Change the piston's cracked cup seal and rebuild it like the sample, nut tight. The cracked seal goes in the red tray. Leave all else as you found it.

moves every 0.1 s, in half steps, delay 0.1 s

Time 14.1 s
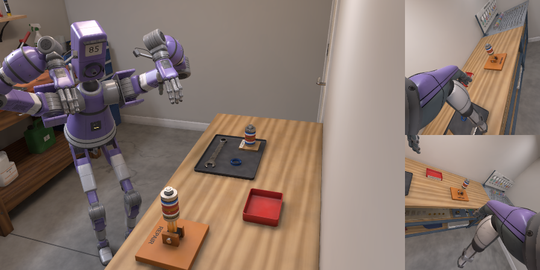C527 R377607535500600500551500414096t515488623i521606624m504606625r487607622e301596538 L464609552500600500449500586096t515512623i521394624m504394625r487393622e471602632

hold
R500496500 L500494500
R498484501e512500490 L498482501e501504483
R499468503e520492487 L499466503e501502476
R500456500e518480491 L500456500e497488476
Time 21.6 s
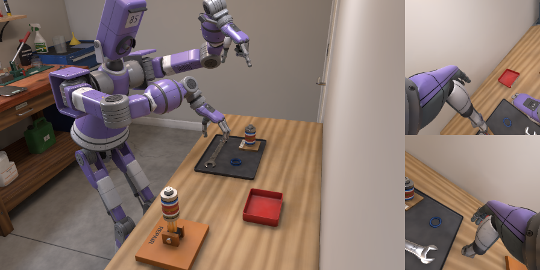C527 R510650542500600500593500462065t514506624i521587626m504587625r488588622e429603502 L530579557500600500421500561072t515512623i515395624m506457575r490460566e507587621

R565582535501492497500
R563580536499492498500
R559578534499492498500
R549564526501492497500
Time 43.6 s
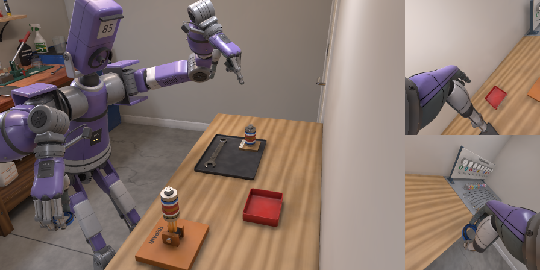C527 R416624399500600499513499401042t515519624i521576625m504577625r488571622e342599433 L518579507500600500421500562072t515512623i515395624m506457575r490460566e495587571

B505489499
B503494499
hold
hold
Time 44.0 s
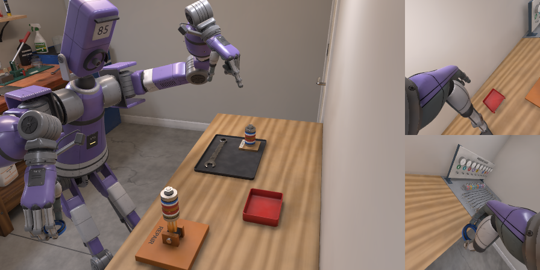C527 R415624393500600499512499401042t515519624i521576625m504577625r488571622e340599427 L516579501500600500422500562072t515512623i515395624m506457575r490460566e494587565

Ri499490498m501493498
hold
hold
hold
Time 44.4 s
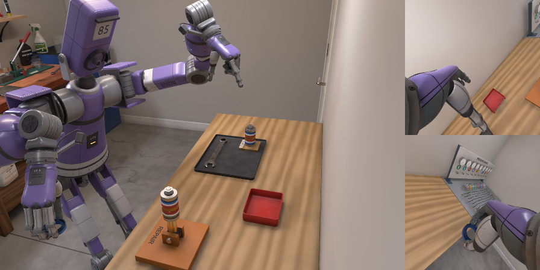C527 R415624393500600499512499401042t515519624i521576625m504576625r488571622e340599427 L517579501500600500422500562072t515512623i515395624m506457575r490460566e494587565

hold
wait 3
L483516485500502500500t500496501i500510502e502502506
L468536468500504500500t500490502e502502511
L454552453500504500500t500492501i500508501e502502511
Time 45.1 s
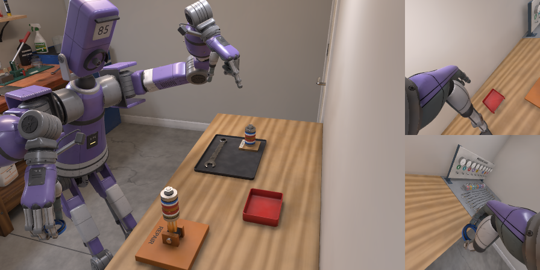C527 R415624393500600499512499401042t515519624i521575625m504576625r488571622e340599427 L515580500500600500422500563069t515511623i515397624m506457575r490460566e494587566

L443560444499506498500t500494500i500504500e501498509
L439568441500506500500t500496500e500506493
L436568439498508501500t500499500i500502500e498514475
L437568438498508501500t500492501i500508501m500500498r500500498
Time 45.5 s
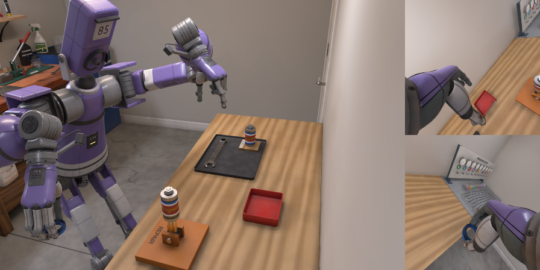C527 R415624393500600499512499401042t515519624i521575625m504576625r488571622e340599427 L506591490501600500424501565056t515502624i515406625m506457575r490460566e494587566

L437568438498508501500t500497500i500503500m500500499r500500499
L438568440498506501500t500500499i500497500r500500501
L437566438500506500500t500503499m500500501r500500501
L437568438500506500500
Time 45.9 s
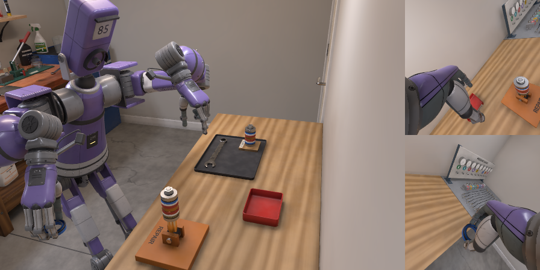C527 R415624393500600499512499401042t515519624i521575625m504576625r488571622e340599427 L491608475501600499428501569050t515498625i515410626m506457574r490460565e493593557

L436570439499508498500
L439566441497508499500e481526451
L443562444498506501500e478522450
L452552454500504500500
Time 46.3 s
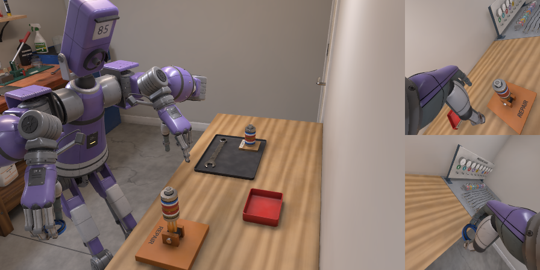C527 R415624393500600499512499401042t515519624i521575625m504576625r488571622e340599427 L479621463501600499431501573053t515499624i515406626m506457574r490460566e490600545

L466534469
L482518483498502501500
hold
hold
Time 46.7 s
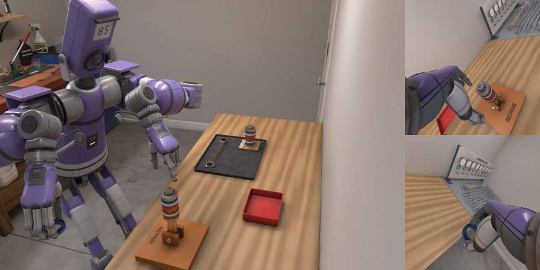C527 R415624393500600499512499401042t515519624i521575625m504576625r488571622e340599427 L469631454501600499433501574053t515499624i515406626m506457574r490460566e486603538

hold
hold
hold
hold
L480500487
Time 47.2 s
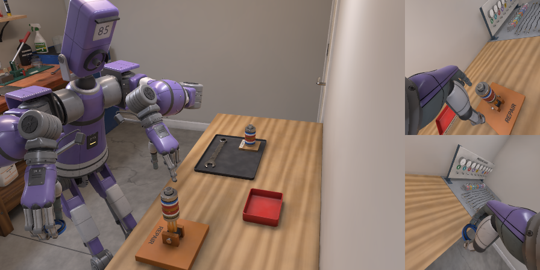C527 R415624393500600499512499401042t515519624i521575625m504576625r488571622e340600427 L470631454501600499433502575053t515499624i515406626m506457574r490460566e486604538

L462502474
L459510472
L466518476
L483528487
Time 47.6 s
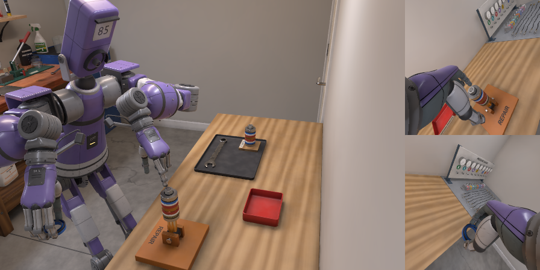C527 R415624393500600499512499401042t515519624i521575625m504576625r488571622e340600427 L462632449501600499434501575053t515499624i515406626m506457574r490460566e483604533

L494534494
L500522500
hold
L500500500
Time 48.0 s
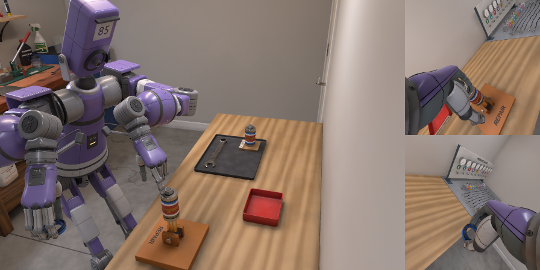C527 R415624393500600499512499401042t515519624i521575625m504576625r488571622e340600427 L461637448501600499433502575053t515499624i515406626m506457574r490460566e481607531

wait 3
L501500502
L506502506
L507504507
L507504507
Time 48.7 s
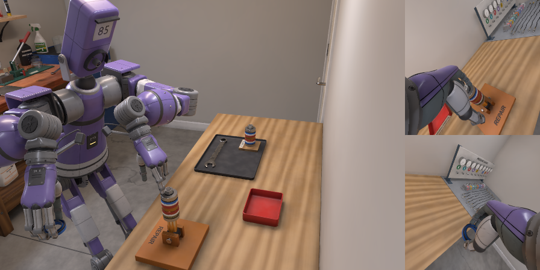C527 R415624393500600499512499401042t515519624i521575625m504576625r488571622e340600427 L461637448501600499433502575053t515499624i515406626m506457574r490460566e482607532

L509504506
L511504503i499501499e504494507
L514502500
L516500499i498502499
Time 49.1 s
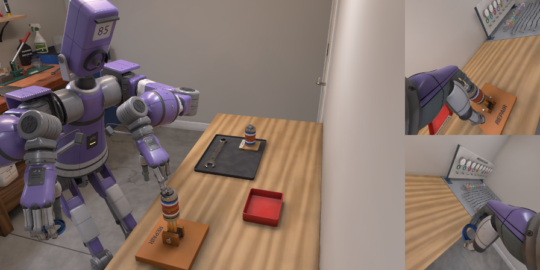C527 R415624393500600499512499401042t515519624i521575625m504576625r488571622e340599427 L463638449501600498434502575054t515499624i517406626m506457574r490460566e483607533

L515500502i497502500
L515500505
L517500508i496502500
L518502510
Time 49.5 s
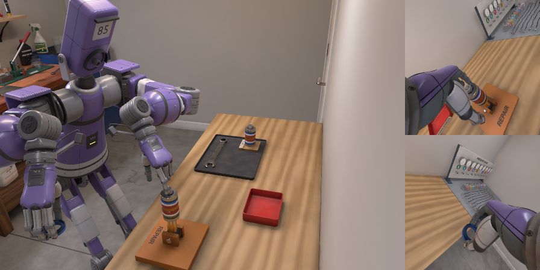C527 R415624393500600499512499401042t515519624i521575625m504576625r488571622e340599427 L465638449500600498435502576053t515499624i517406625m506457574r490460566e483607534

L517502513
L514500515
L510500515i496507501
L504500514i497508501
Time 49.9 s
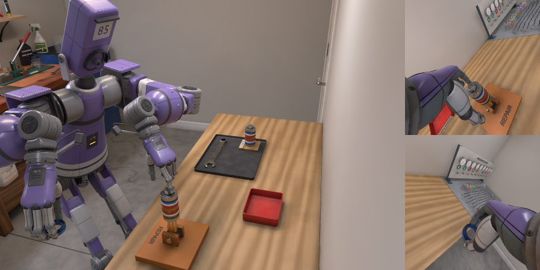C527 R415624393500600499513499401042t515519624i521575625m504576625r488571622e340599427 L468638450501600498434502575055t515499624i515402624m506457574r490460566e485607536

L499500513i499508502
L497500514i500508501
L496500512i501507501
hold
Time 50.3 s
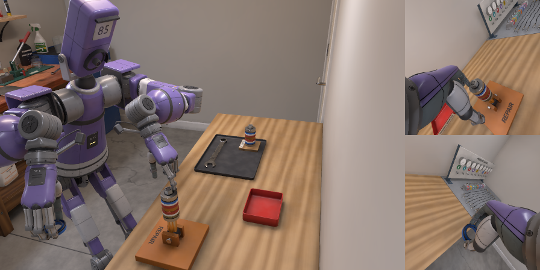C527 R415624393500600499512499401042t515519624i521575625m504576625r488571622e340599427 L468638453501600498433502575054t515499624i511406625m506457574r490460566e486607538

Li502504501
hold
Li502499500
Li502498500
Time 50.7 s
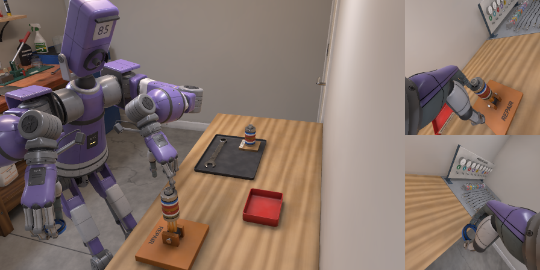C527 R415624393500600499512499401042t515519624i521575625m504576625r488571622e340599427 L468638454501600499433502574050t515500624i513412626m506457574r490460566e486607539

Li503497500
Li503496500
Li504495500
Li504494500
L494500499
L489500502i504495500
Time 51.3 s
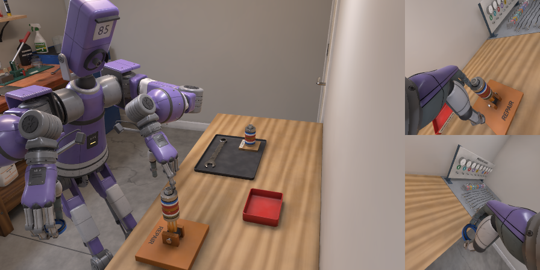C527 R415624393500600499512499401042t515519624i521575625m504576625r488571622e340599427 L468638454501600499433501574053t515500624i514408626m506457574r490460566e486607539

L486500504
L485500502
L485500502i504501500
L483500499i504503500
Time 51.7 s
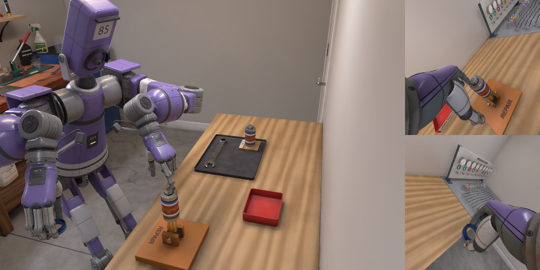C527 R415624393500600499512499401042t515519624i521575625m504576625r488571622e340599427 L467638456501600499432502574055t515500624i515402625m506457574r490460566e486608539

L481500496i504505500
L479498492i504506501
L477498491i506506502
L480500487500506500500i507506502
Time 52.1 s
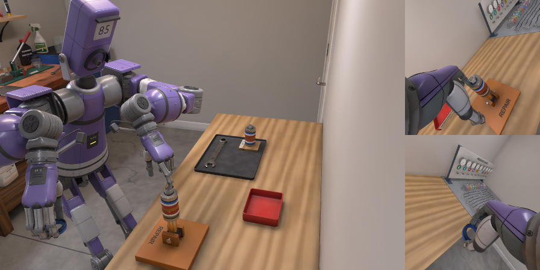C527 R415624393500600499513499401042t515519624i521575625m504576625r488571622e340599427 L465638456501600499432502573054t515500624i512404624m506457574r490460566e486608538

Rt502516497i499490499 L483502485
L492502484i504498500
L497500488i503497500
L501500490i498497500
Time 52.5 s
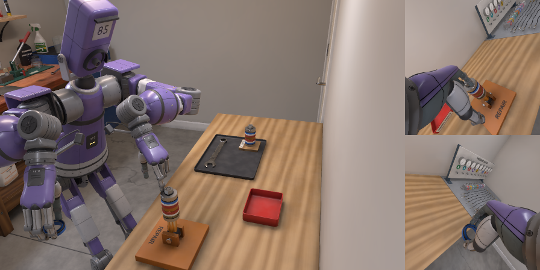C527 R415624393500600499512499401042t516519624i521576626m504576625r488571622e340599427 L462638453501600499433501575051t515500624i519410626m506457574r490460566e484608535

L504500491i496498499
L505500490i496497499
L507500489i496495499
L510500489i497493499
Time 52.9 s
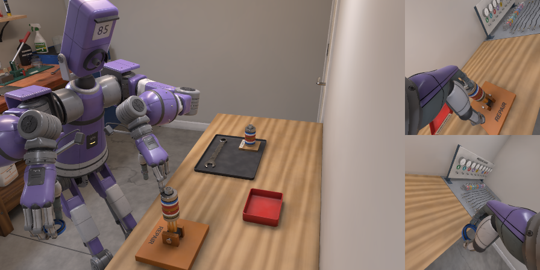C527 R415624393500600499512499401042t516519624i521576626m504576625r488571622e340599427 L462638451501600499434501575050t515500624i517412626m506457574r490460566e483607534

L512500493i496492499
L516500495
L517500497i496493499
L517500501
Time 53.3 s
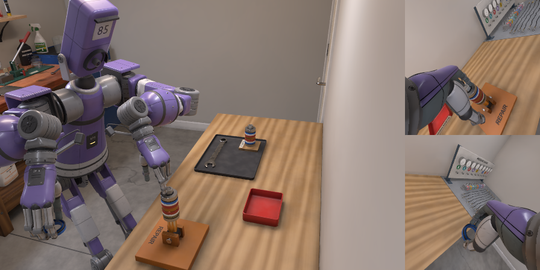C527 R415624393500600499512499401042t516519624i521576626m504576625r488571622e340599427 L463638449501600499434501575053t515500624i516407626m506457574r490460566e483607533

L518500505
Rt500516497 L516500507
L514500508i498503500
L510500508i499504500
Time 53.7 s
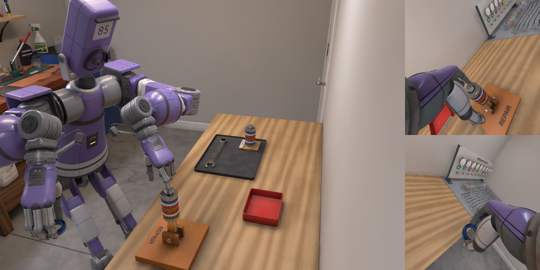C527 R415624393500600499512499401042t516519624i521576626m504576625r488571622e340599427 L466638449501600499434502575056t515500624i514401624m506457574r490460566e483607534

L506500510i499506500
L505500511i500507501
L505500511i501506501e507494512
L502500511i502506501
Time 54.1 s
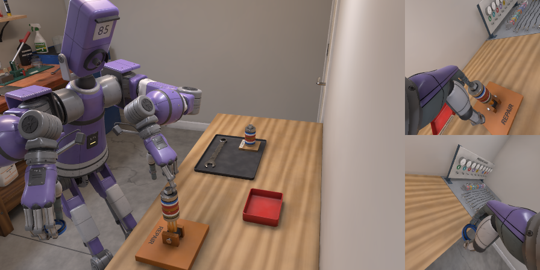C527 R415624393500600499512499401042t516519624i521576626m504576625r488571622e340599427 L468638451501600499434502575055t515500624i512404624m506457574r490460566e485608536

L497500511i502506501
L496500512
L496500509i502507502
hold
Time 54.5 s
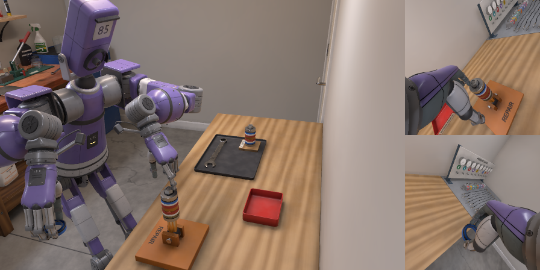C527 R415624393500600499512499401042t516519624i521576626m504576625r488571622e340599427 L468638454501600499433502575054t515500624i513405624m506457574r490460566e486607538

hold
Li503505501
Li503505501
hold
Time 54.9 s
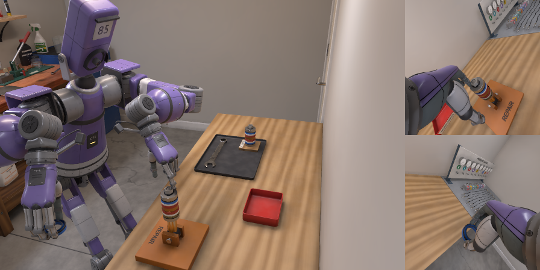C527 R415624393500600499512499401042t516519624i521576626m504576625r488571622e340599427 L468638454501600499433502574053t515500624i514407626m506457574r490460566e486607539

hold
hold
L493500500
L484500505i503504500
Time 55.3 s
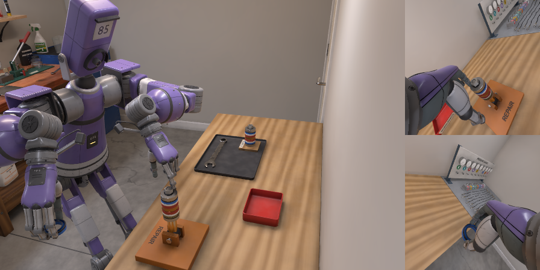C527 R415624393500600499512499401042t516519624i521576626m504576625r488571622e340599427 L468638454501600499433502574053t515500624i515408626m506457574r490460566e486607539

L476500510i503503500
Rt499516497i500490498 L470500505
L471500495
L478502483i502498500
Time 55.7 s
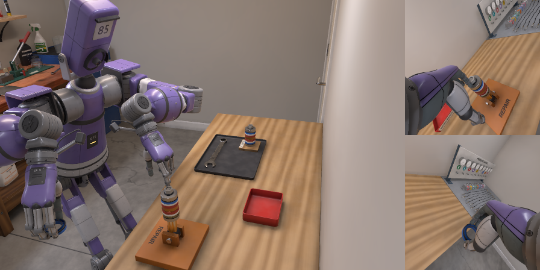C527 R415624393500600499512499401042t515519624i521575625m504576625r488571622e340599427 L464638456501600499433502574050t515500624i516412626m506457574r490460566e486607538

L491502478i500496500
L501500476i499496500
L508498476i498494499
Rt502516497 L516500480i498491499
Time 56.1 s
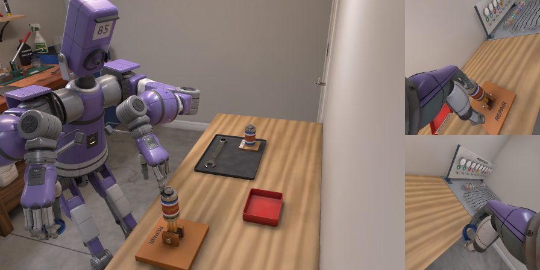C527 R415624393500600499512499401042t514519624i521575625m504576625r488571622e340599427 L462638452501600499434501575049t515500624i517414626m506457574r490460566e483607534

L521500489i498489499
L526500500i497491499
L527500509i497493498
L522500517i496498499
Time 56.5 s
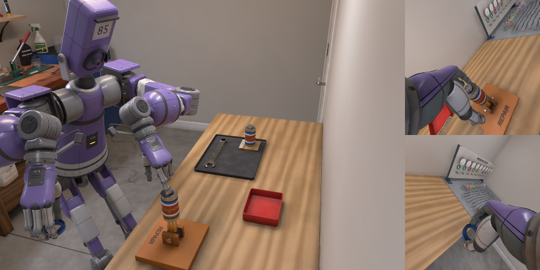C527 R415624393500600499512499401042t514519624i521575625m504576625r488571622e340599427 L466638449501600499434501575055t515500624i516402625m506457574r490460566e483607534

L513500520i497502500
L506500520i499504501
L497498518i500505501
L487498517i501505501
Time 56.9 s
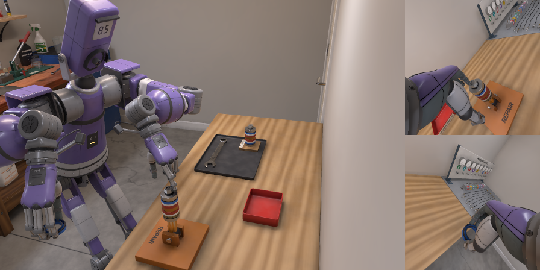C527 R415624393500600499513499401042t514519624i521575625m504576625r488571622e340599427 L468638453501600499434502575056t515500624i513401624m506457574r490460566e485608537

Rt503517497 L478500514i502507501e502494503
L473500505i503505501
L472500497i503505501
L476500484
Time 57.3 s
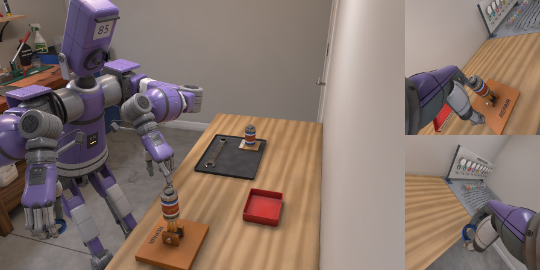C527 R415624393500600499512499401042t516518624i521575625m504576625r488571622e340599427 L464638456501600499433502574052t515500624i512408625m506457574r490460566e486607538

L487500475i504499500
L499500472
L509500473i502494500
L516500480i500493499
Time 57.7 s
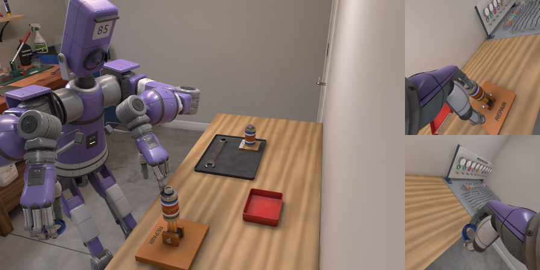C527 R415624393500600499512499401042t516518624i521575625m504576625r488571622e340599427 L462638451501600499434501575050t515500624i517414626m506457574r490460566e483607534

L521500489i499491499
L523500499i499492499
L526498507i498493499
Rt500517497 L524500516i498496499
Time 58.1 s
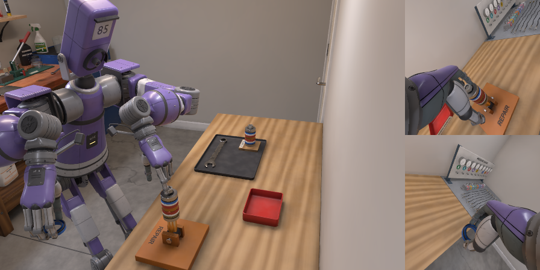C527 R415624393500600499512499401042t516518624i521575625m504576625r488571622e340599427 L465638449501600499434501575055t515500624i519404625m506457574r490460566e483607534

L516500521i497500500
L507500522i497503501
L497500518i497506501
L487500517i498508501
